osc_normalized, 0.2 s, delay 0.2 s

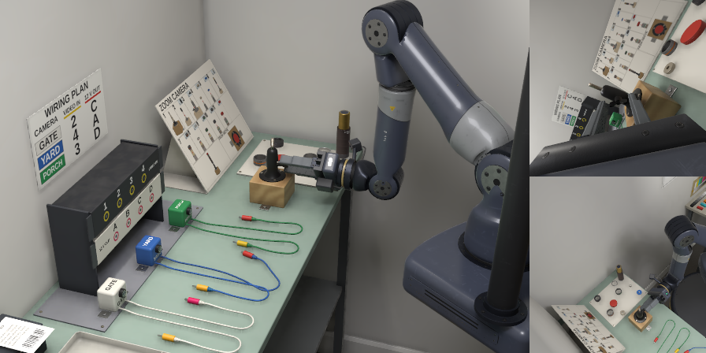R 533 159 87, 83 56 0, 37 -54 -76, 40. Camera -671 1115 912, 70 -52 -49, -60 -80 0

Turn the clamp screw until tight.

[-0.003, 0.002, 0.001, -0.504, -0.341, 0.000, 0.28]
